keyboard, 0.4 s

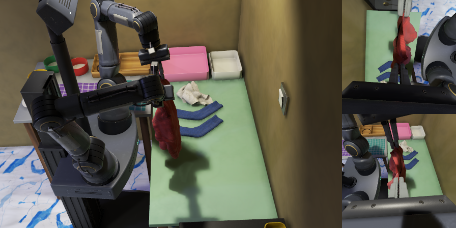R -88 896 1050, 7 74 67, 100 -9 -1, 2. L -93 902 1179, 18 97 -16, -98 17 -4, 4. Base. Camera 1368, -4 68 73, 100 6 0

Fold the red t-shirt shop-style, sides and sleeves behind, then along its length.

R> a22 f14 s17 k1 x2 L> a22 f14 s18 x4
